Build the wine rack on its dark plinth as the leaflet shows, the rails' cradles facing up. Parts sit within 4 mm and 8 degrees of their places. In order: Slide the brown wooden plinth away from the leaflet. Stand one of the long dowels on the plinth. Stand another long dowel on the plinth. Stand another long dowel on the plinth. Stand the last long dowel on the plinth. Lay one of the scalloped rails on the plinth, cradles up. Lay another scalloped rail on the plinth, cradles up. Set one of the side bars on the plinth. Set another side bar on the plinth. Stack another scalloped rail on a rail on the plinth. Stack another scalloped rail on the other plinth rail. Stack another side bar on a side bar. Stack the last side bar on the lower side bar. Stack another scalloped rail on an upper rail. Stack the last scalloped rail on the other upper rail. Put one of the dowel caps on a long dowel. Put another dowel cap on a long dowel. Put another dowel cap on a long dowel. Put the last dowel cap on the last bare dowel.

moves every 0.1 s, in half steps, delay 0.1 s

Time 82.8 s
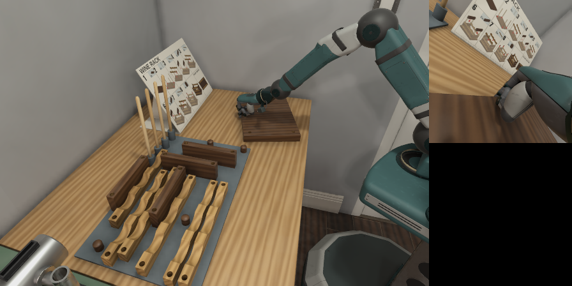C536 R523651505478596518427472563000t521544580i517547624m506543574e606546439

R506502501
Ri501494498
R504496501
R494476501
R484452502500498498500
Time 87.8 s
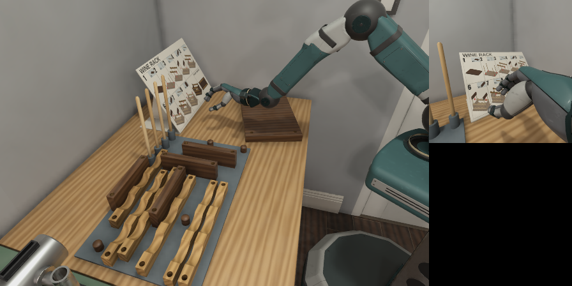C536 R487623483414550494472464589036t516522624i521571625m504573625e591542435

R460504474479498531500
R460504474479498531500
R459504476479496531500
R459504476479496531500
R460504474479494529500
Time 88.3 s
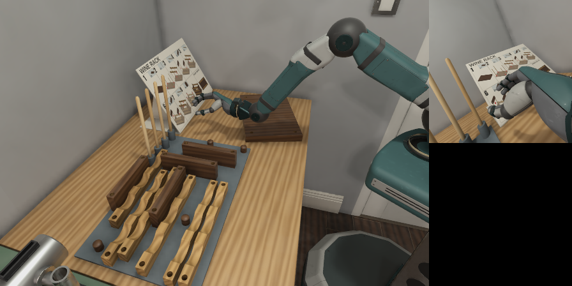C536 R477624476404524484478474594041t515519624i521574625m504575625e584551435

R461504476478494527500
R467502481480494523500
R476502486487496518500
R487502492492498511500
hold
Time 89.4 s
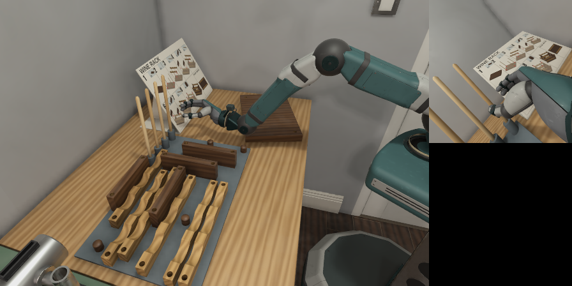C536 R466623470403500476477486596034t515523624i521571625m504571625e576564433

R453498503500498500500t500500499i500499500m500500501
R457496504500498500500t500507499i500495500m500497500
R463498504t501511498i500492499m500495499
R479498503t501516496i500490497m500494498
R493498503t500494501i500504500m500501500
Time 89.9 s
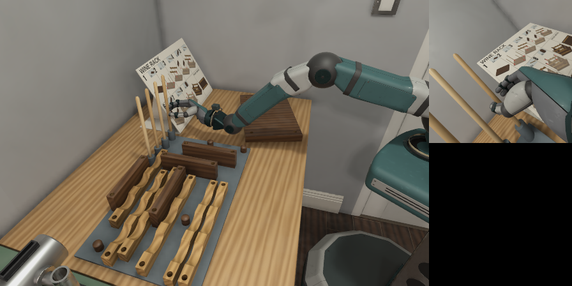C536 R453623470403500474474486596022t516530623i521565625m504569625e573573432

Rt499488503i500508502m500503501
Rt499487503i500508502
Rt500501501i500497501m500496501
Rt500506500
Rt500507500i500494500m500495500
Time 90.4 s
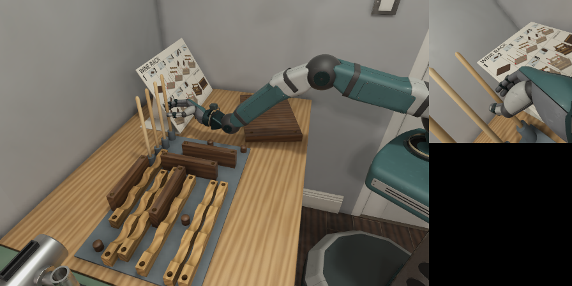C536 R452623471403500474474486596029t515525625i521569626m504568625e573573432

Rt500505500i500493500m500494500
Rt500504500i500493500m500494500
Rt500504500i500493500m500494500
Rt500505500i500493500m500494500
Rt500500499i500498499m500494500
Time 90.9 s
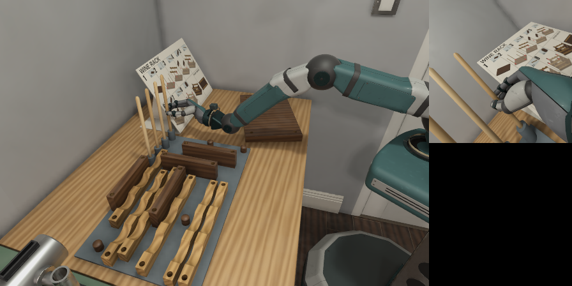C536 R452623471403500474474486596011t515533625i521559626m504558626e573573432

Rm500494500
Rt500506499i500494498m500499499
Rt501512497i499491498m500499498
Rt501517495i499489497m500498497
Rt501517495i499489496m500496498
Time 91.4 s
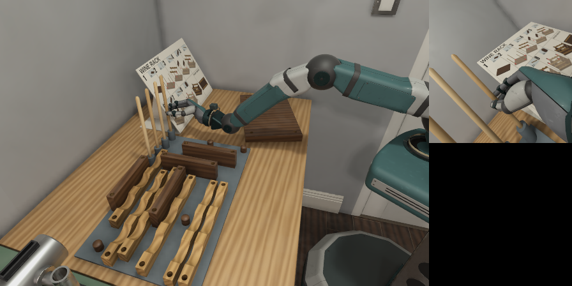C536 R452623471403500474474486596008t515533625i521556626m504555625e573573432

Ri499488496
hold
hold
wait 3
R498500498
hold
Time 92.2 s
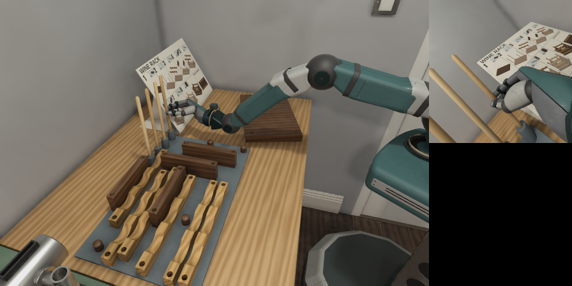C536 R452623471403500474474486596006t516534625i521556627m504554625e573573432

hold
R498474500
R498448500
R502426502
R505426509t502510497i500493497m501499499
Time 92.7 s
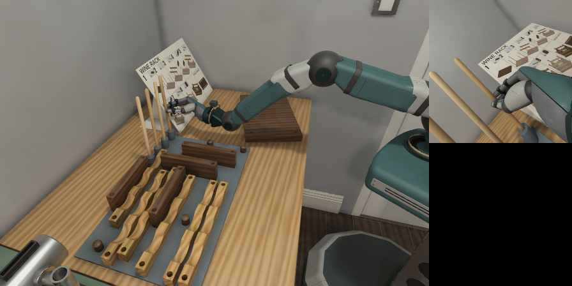C536 R452618471403500474474486596001t514537624i521553626m504553624e574569432

R523448532500506500500t501501500i500498499m500501501
R548472558500510500500
R562486574500512500500t501503499i500496499
R565494577500514500500t502505499i500495499m500499500
R569498579502514500500t502506498i500494498m500498499
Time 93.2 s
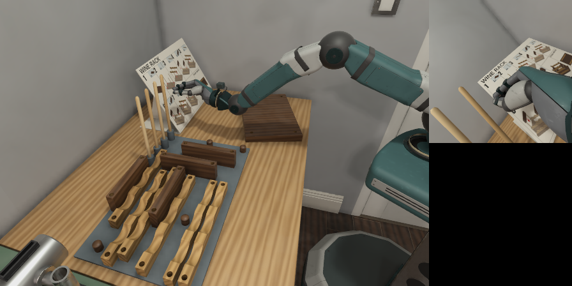C536 R463606484402500482482486597000t514541623i521551625m504552625e581557437

R571500582500516500500t502507498i499493498m500498499
R571500582500516500500t502508497i499493497m500498499
R571500580500516500500t502509497i499492497m500498499
R575502578500516500500t501502500i500497499m500500501
R572504570500514500500t501500500i500498499m500501501
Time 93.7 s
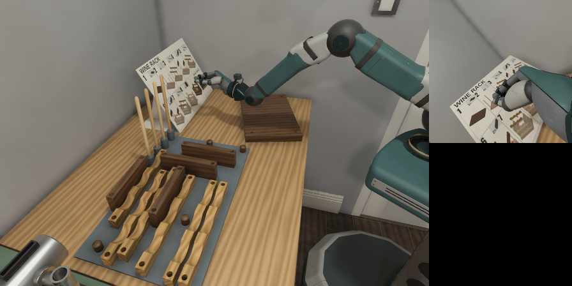C536 R480606504400500495495486599000t514542623i521549625m504551624e587553443

R544504543500508500500i500498499
R514500514m501500500
R502500502m500499500
R500500498
R490506484500498500500t501498500i500502500m500504500
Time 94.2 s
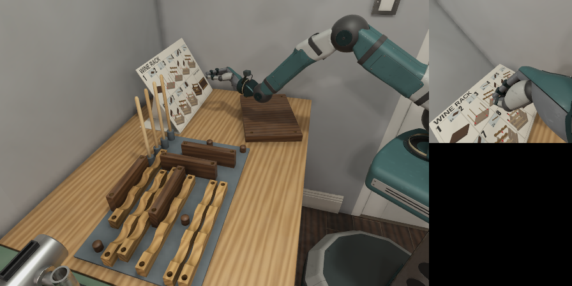C536 R489607513400500501501486599000t514540623i522550625m504551625e591552447

R477514464500494500500t501489501i501514502m500514501
R468522445500490500500t501481501i500521501m500517500
R462528431500488500500t500482501i499521500m500518500
R459530425500488500500m500512500
R457530423500486500500t500495500
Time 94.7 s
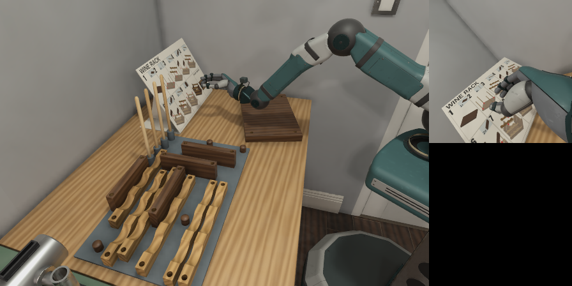C536 R482612500400500494494486599034t515522625i521571626m504570625e585555442

R457528423500486500500
R455528422500486500500
R455528424500486500500
R457530425500486500500
R465524436500490500500
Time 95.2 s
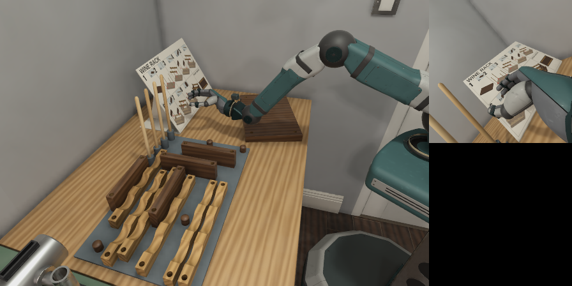C536 R470620479402500482482486597040t515519625i521575626m504574625e578561435

R475518452500492500500
R484510471
R494504489500498500500
hold
hold
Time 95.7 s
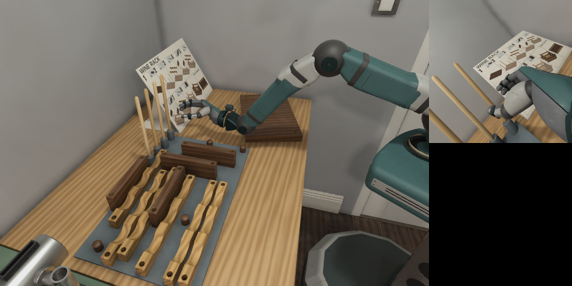C536 R466624471403500476477486596041t515519625i521575626m504574625e576564433

hold
hold
hold
R502498500
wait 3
R478500501
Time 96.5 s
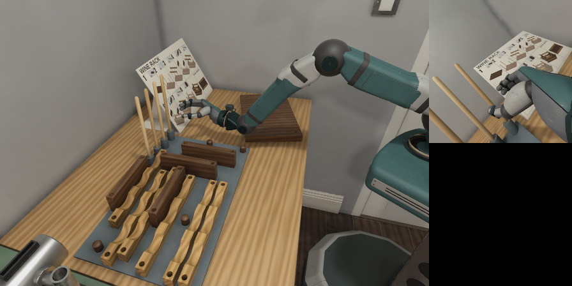C536 R466623470403500476477486596041t515519625i521575626m504574625e576563433

R457498502500498500500
R451498503500498500500
R455498503500498500500
R459498504500498500500
R463498504
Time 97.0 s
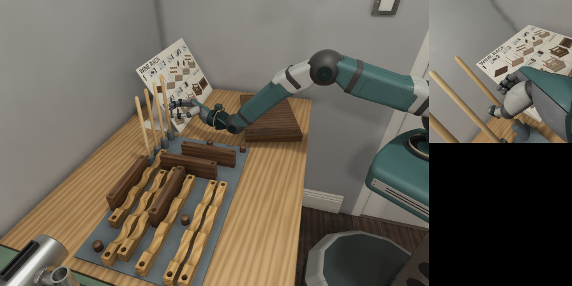C536 R454623471403500474475485596041t515519625i521575626m504574625e573572432

R477500505
hold
hold
R502498500
Rt500506500i500494500m500495500
hold
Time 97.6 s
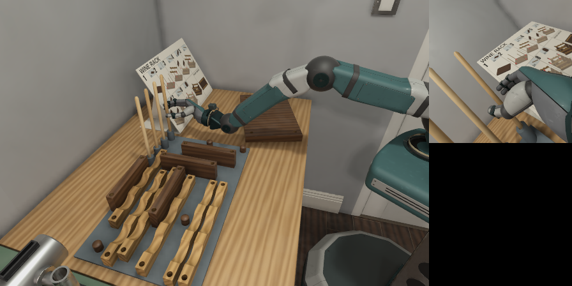C536 R451623471403500474474486596040t515519625i521574626m504574625e572574432

Rt500506500i500494500m500495500
Rt500505500i500494500m500495500
Rt500505500i500494500m500495500
Rt500505500i500494500m500495500
Rt500505500i500493500m500495500
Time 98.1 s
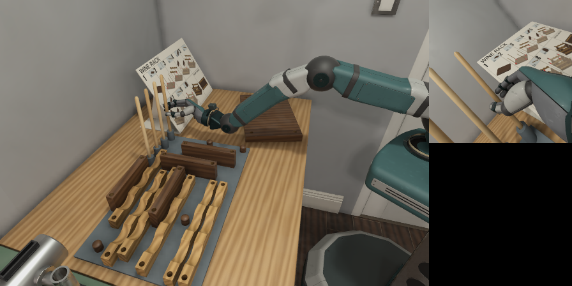C536 R451623471403500474474485596022t515529625i521564626m504566625e572574432

Rt500505500i500493500m500495500
Rt500505500i500493500m500495500
Rt500503500i500493500m500495500
Rt500500499i500498499m500495500
Rt500500499m500494499
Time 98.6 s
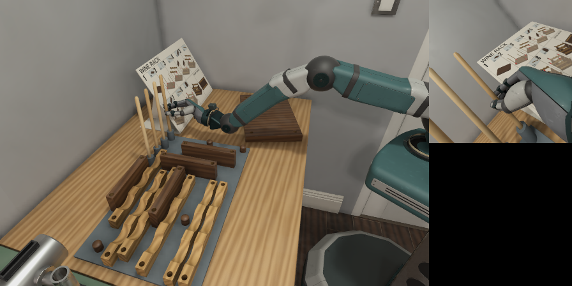C536 R451623471403500474474486596011t515532625i521557627m504557626e572574432

Rm500494499
Rt500502500i500498499m500497500
Rt500507499i500494499m500500499
Rt501513497i499492498m500499499
Rt501516495i499490496m500497498
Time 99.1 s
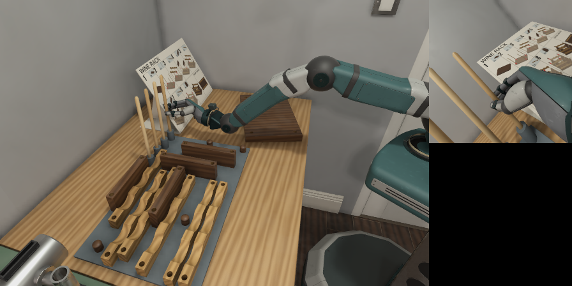C536 R451623471403500474474486596009t515532625i521556626m504554625e572574432

Ri499490496
Ri500489496m501495498
hold
hold
R500472500
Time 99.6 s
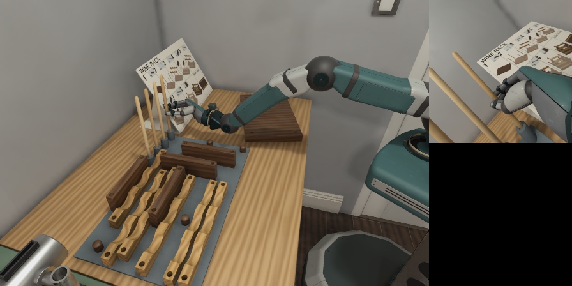C536 R451623471403500474474486596007t516533625i522555626m505553625e572574432

R500446502
R503432505
R508436511500502500500
R525452536500506500500
R543472561500510500500
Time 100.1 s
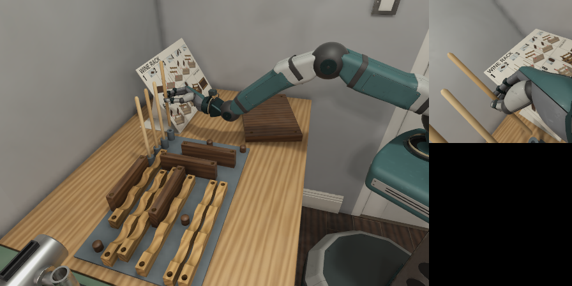C536 R452609473403500475475486596007t515532625i522554626m505554625e575565432

R555488577502512500500
R562494582502514500500
R566498583500514500500
R569498581500514502500
R573500578502516500500
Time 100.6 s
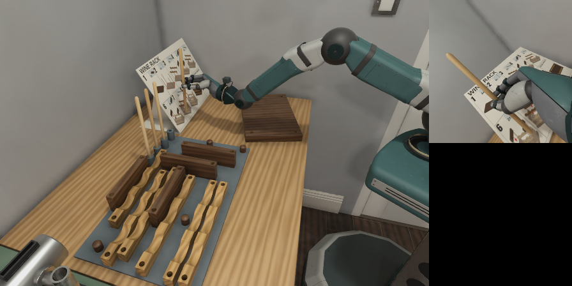C536 R468606495401500488488485598007t515532625i522554626m505554625e582558439

R577502576502516500500
R580502575500516500500
R580506571500516500500t502515496i498491497
R581506569500516500500
R583508569500516500500
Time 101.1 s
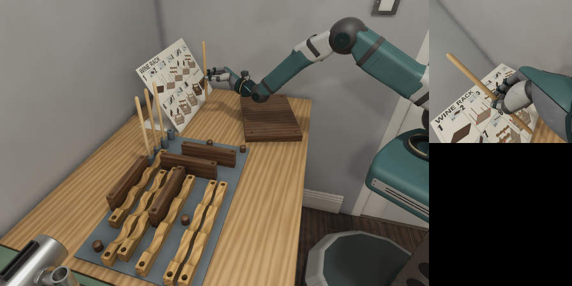C536 R489607515400500502502484599007t515532625i521555626m505554625e590553447

R583510569500516500500
R583512565502516502500
R588514562502516502500
R590514558500516500500
R593514555500516500500
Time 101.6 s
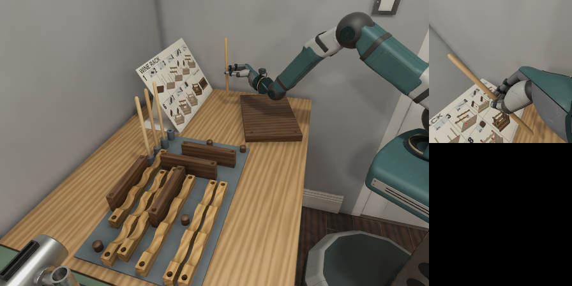C536 R514611535402500518518484597007t515533625i521555626m505554625e599551456

R590514550502516500500
R577512540502514500500t503515495
R558510529500510500500
R534506517
hold
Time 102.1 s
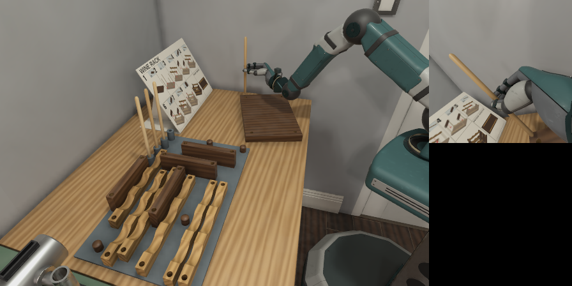C536 R532613544404499529528483594007t516533625i521555626m505554625e605551461

hold
R500498500500500500500
hold
R502504500496500501500
R502510500493500503500
R502510500491500505500
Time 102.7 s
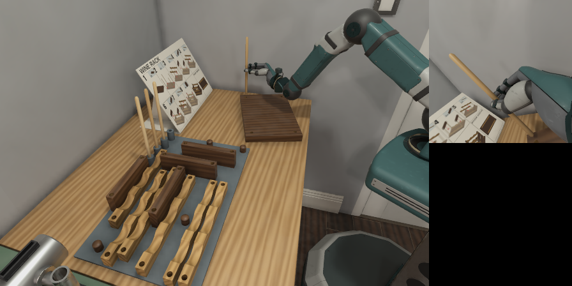C536 R532614544404499529528484595007t516533625i521555626m505554625e606551461

R502510500491500503500
R502506500496500501500
hold
hold
hold
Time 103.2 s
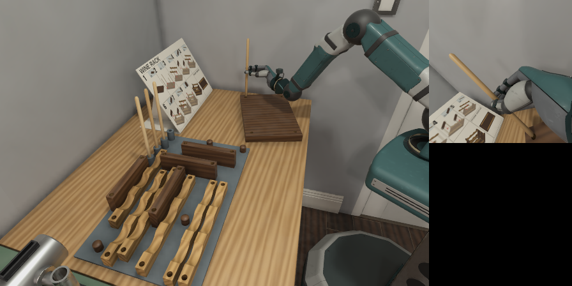C536 R533616545404499528528490595007t516533625i521555626m505554625e606551461

R500504500
R498510500
R498514500
R500514500
R502510500
hold
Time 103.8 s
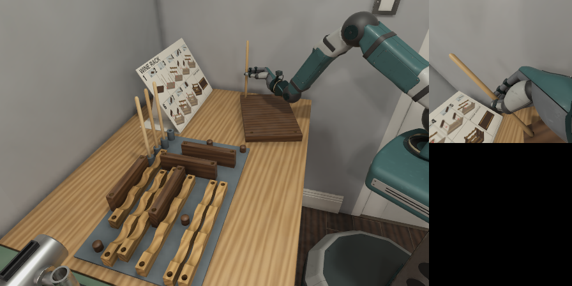C536 R532619545404498528528490595007t516533625i521555626m505554625e605554462

R500500500
hold
R500502500
R500508500
R500516500
R500520502
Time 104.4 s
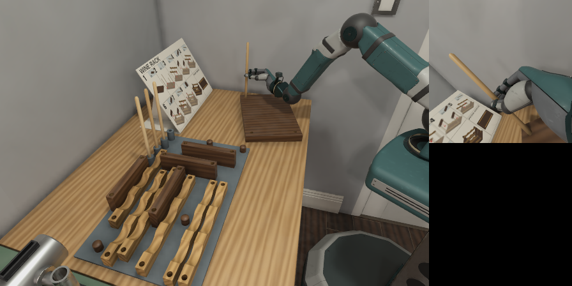C536 R533620545404499528528490595007t516533625i521555626m505554625e605554462

R500520502
R500512500
hold
hold
Rt501508498i500495498m500498499
Rt501500500i500499500m500499500
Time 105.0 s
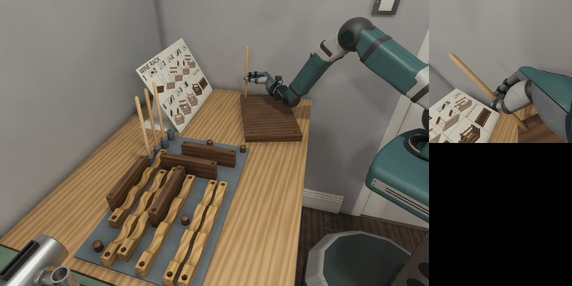C536 R532624545404498528528490595008t515532625i521555626m505554625e604557463

Rt500498500i500502500m500502500
Rt500496500i500504500m500504500
Rt500491500i500516500m500512500
Rt500490499i500514499m500514500
Rt500496499i500509499m500510500
hold
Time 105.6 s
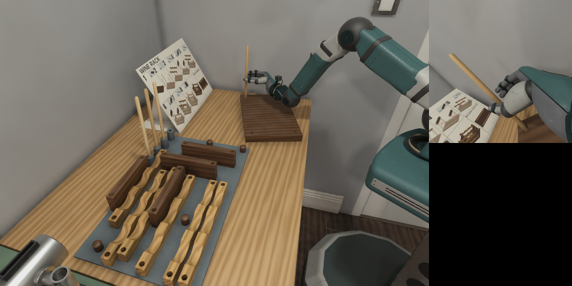C536 R532623545404498528528490595032t515522624i521570625m505568625e604557463

Rt500502500i500499500
Ri500499500
R507500495
R520498487
R534494477500502500500
R543492470500502500500
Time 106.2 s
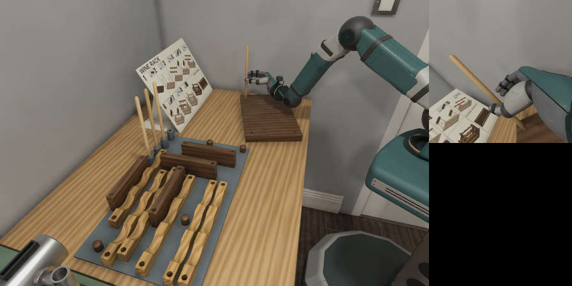C536 R534623543404499529529490595031t516524624i521569625m505569625e604556463

R541494470500502500500
R536494473500502500500
R527496482
hold
hold
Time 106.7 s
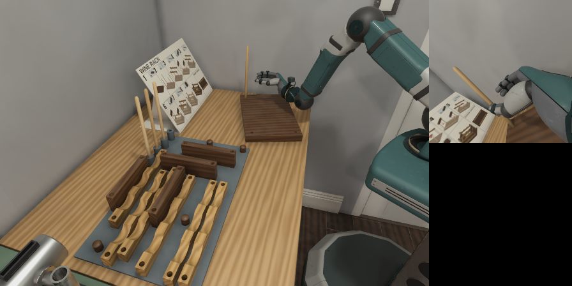C536 R545622537405499531531490594031t516524624i521569625m505569625e608549461

R498500500
hold
R488498488500498500500t500495500i500505500m499505500
R468496471500492500500
R447496451502488500500
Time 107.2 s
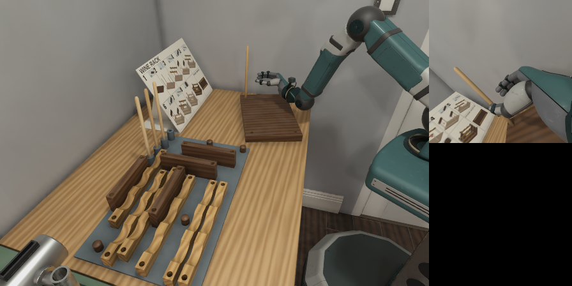C536 R544622535405499530530490595033t515523624i521570625m504570625e607549461

R431496437502484500500
R424496430500482500500
R422494427500482500500
R422494427500482500500
R420494427500482498500
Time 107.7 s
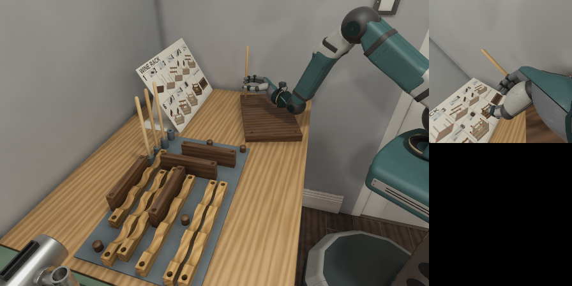C536 R526620519401498517517489598040t515519624i521574625m504574625e600548454

R420494427502482498500
R420494427502482500500
R420496427500482500500
R420496427500482500500
R420494427502482500500
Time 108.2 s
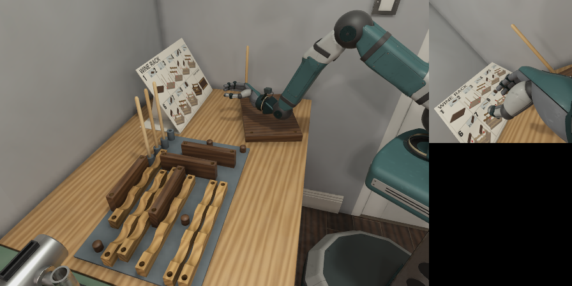C536 R503619497400499498498488599040t515519624i521574625m504574625e590549443

R422494427502484498500
R422494427500484498500
R422494427500484500500
R422494427500484500500
R422494427500484500500
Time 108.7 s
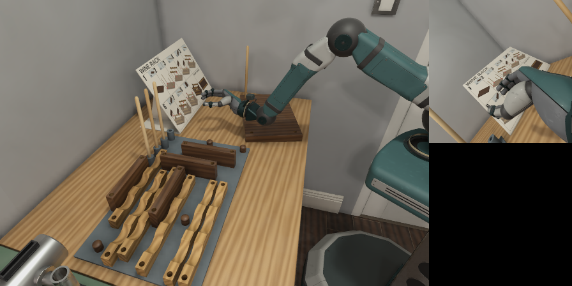C536 R484617479401499484484487598040t515519624i521574625m504574625e584552436

R424496428502484500500
R424504428502486498500
R438518442502488498500
R463536466
R484538485
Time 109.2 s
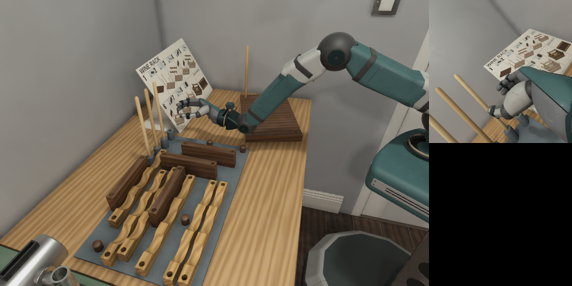C536 R463619459404500471471486595040t515519624i521574625m504574625e575561428

R497520495500498500500
hold
R502500500
hold
R488498500
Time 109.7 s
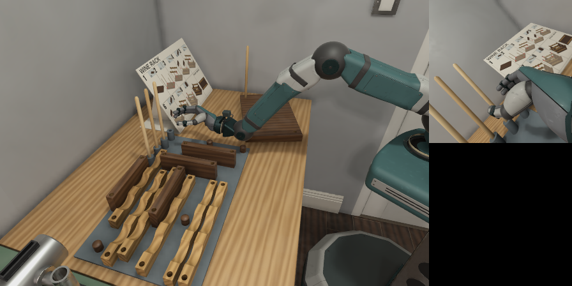C536 R462624458405500470470486594040t515519624i521574625m504574625e574564428

R467498501
R454498499500498500500
R454498499500498500500
R457496502
R459498502500498500500
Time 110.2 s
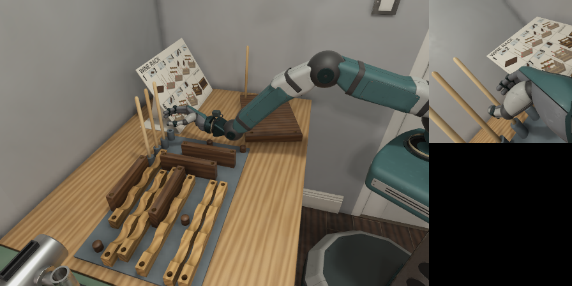C536 R451623457405500468468486594040t515519624i521574625m504574625e571571427

R469498501
hold
hold
hold
R500500500
Rt500505500i500495500m500495500
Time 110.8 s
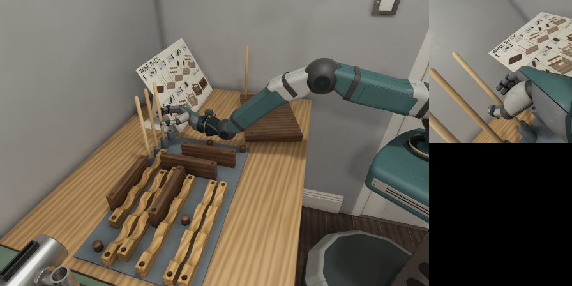C536 R447623458405500468468486594040t515519624i521574625m504574625e571574427

R500500500
Rt500505500i500495500m500495500
Rt500504500i500495500m500495500
Rt500503500i500495500m500495500
Rt499503500i500495500m500495500
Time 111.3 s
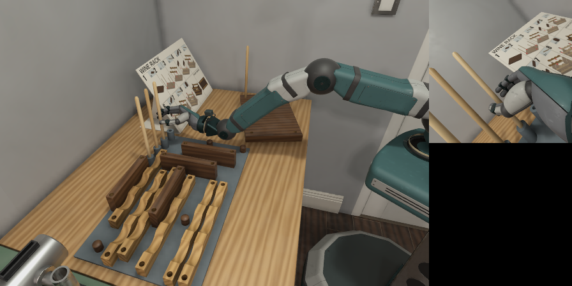C536 R447623457405500468468486594027t516525624i521567625m504567626e570574427

Rt499504500i500495500m500494500
Rt500504500i500495500m500494500
Rt500504500i500495500m500494500
Rt500504500i500494500m500494500
Rt500504500i500494500m500494500
